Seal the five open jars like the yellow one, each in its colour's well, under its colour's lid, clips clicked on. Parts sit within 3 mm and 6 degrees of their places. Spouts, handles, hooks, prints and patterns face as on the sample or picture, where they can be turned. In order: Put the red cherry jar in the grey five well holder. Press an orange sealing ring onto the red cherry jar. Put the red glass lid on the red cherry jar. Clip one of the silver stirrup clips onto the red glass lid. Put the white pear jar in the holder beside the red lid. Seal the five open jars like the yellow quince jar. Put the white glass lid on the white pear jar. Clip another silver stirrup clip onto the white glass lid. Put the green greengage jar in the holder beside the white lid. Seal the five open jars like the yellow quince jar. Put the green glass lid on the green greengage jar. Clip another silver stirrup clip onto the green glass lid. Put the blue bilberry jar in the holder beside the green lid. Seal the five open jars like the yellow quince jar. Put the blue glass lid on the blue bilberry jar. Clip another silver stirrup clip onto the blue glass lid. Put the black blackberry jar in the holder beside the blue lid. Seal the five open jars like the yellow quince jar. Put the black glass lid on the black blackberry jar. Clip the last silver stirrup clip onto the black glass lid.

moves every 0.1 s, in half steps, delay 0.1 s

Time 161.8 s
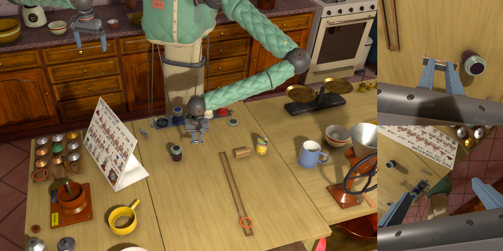C541 R395685590500600500404500527110e296648667 L507794564500600500400500493019e624704598

L456484629500490500500
L456484627502488500500e478532496
L458486627502488500500e474534494
L460486627500490500500e468540494
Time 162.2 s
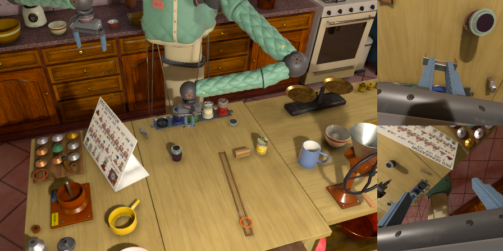C541 R394685590500600500404500527110e296648667 L498791590500600500401500484019e621710599

L458484629500490500500e462548493
L458484629500488500500e454554495
L461488623502488500500e450558496
L463496616502490500500e448560498
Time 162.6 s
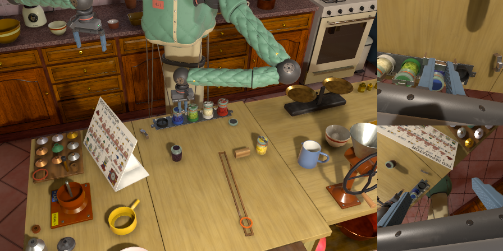C541 R394685590500600500404500527110e296648667 L489788617500600500403500476019e613721599

L469506600500492500500
L479518569
L489526537500498500500
L497518514
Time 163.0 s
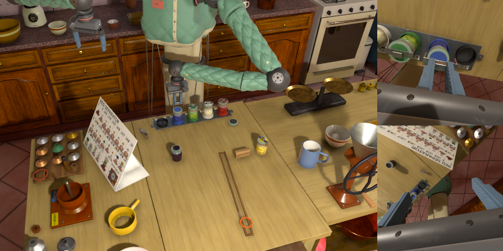C541 R394685590500600500404500527110e297648667 L484791632500600500404500473019e605731600

L502506506
hold
hold
hold
hold
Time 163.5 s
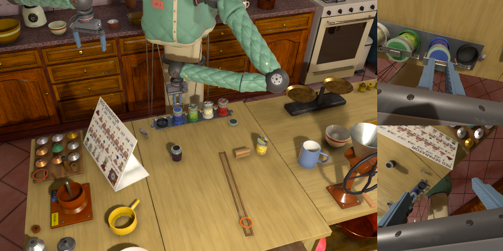C541 R394685590500600500404500527110e296648667 L484792632500600500404500473019e605732601

L504498502
hold
L504498502
hold
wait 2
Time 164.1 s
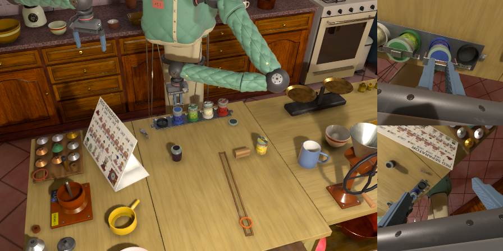C541 R394685590500600500404500527110e296648667 L485792632500600500404500473019e606732601

L499510510500498500500
L497524518
L497532516
L499534508e496506502
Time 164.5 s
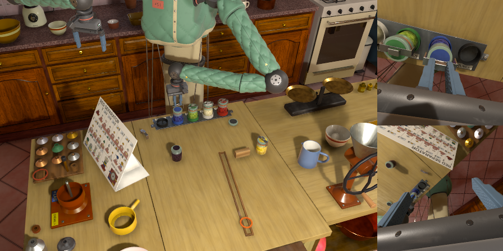C541 R394685590500600500404500527110e296648667 L484797635500600500404500472019e605735603

L500534502
L500532500
L502530502
L502528502
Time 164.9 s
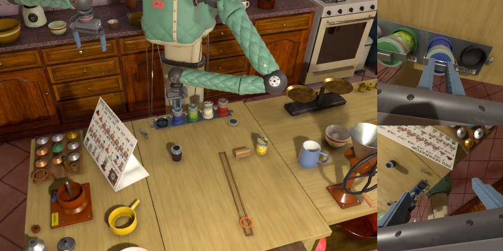C541 R394685590500600500404500527110e296648667 L484803635500600500404500472020e604736604

L504530502
L504528502
L504518502
L504506502
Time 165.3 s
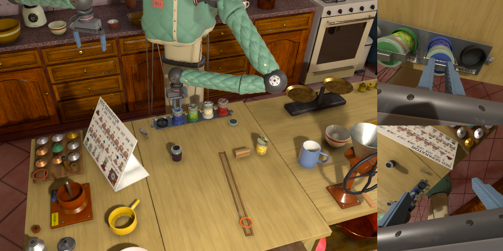C541 R394685590500600500404500527110e297648667 L484803635500600500404500472020e605736604

L504494502
L504484502
L504482502
Le497490490
